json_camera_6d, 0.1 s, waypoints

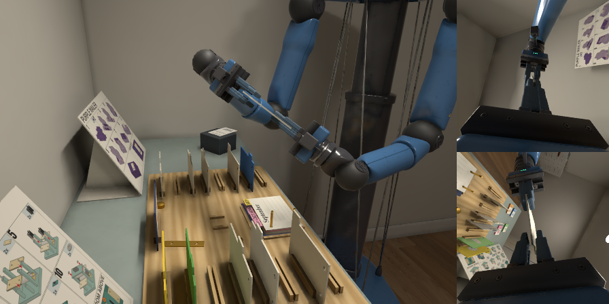R 55 -131 757, 54 56 -63, 60 -78 -18, 17. L 121 -85 775, -76 -63 16, -60 78 18, 2. Base. Camera 489, 1 -93 -36
{"right": {"position": [0.055, -0.131, 0.757], "rotation": [0.587, 0.283, 0.759, 0.602, -0.779, -0.176], "gripper": 0.017}, "left": {"position": [0.121, -0.085, 0.775], "rotation": [0.234, -0.044, 0.971, -0.601, 0.779, 0.180], "gripper": 0.002}, "base": [0.000, 0.000, 0.000]}

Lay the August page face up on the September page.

{"right": {"position": [0.055, -0.131, 0.757], "rotation": [0.586, 0.284, 0.759, 0.605, -0.776, -0.177], "gripper": 0.026}, "left": {"position": [0.122, -0.085, 0.775], "rotation": [0.234, -0.043, 0.971, -0.601, 0.778, 0.180], "gripper": 0.000}, "base": [0.000, 0.000, 0.000]}
